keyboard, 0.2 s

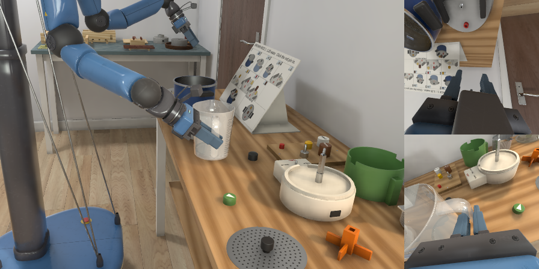R 57 384 915, 82 56 7, 3 8 -100, 13. L -21 247 1730, 61 79 -4, 7 -1 100, 45. Base. Camera 488, 2 37 93, 100 -5 0

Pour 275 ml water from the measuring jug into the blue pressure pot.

R> f19 s2 x13
